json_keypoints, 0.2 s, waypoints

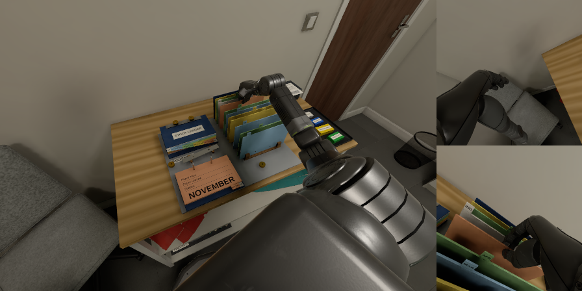R 530 -570 160, 24 -6 -97, 94 -24 25, 0, tips 15 41 124, 23 54 125, 6 54 125, -10 40 63, -21 39 57. L 524 173 441, 0 0 -100, -100 0 0, 96, tips 15 12 123, 21 -106 124, 4 -106 125, -13 -107 122, -28 -104 102. Base. Head -38 50. Camera 53 -48 663, 50 -40 -77, -62 -79 0
{"right": {"points": [500.4, -562.9, 275.7, 520.2, -568.1, 157.0, 539.0, -572.8, 162.0], "thumb": [14.9, 40.9, 123.7], "index": [23.3, 53.9, 125.4], "middle": [5.9, 54.0, 124.9], "ring": [-9.7, 40.2, 62.9], "little": [-21.1, 39.2, 56.8]}, "left": {"points": [524.4, 172.8, 561.0, 466.4, 172.8, 441.0, 582.4, 172.9, 441.0], "thumb": [15.1, 12.0, 123.1], "index": [21.1, -105.7, 124.2], "middle": [4.0, -106.2, 125.3], "ring": [-12.5, -106.9, 121.5], "little": [-28.1, -104.4, 102.2]}, "base": [0.0, 0.0, 0.000], "head": [-0.664, 0.873]}

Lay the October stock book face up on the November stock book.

{"right": {"points": [499.6, -563.6, 284.2, 518.8, -568.6, 165.4, 537.6, -573.4, 170.3], "thumb": [17.1, 58.5, 116.1], "index": [21.3, 43.9, 121.4], "middle": [5.9, 44.0, 119.9], "ring": [-9.6, 40.2, 58.0], "little": [-20.7, 40.0, 52.9]}, "left": {"points": [524.7, 172.4, 561.0, 466.6, 172.4, 441.1, 582.6, 172.4, 441.0]}, "base": [0.2, 0.5, 0.000]}
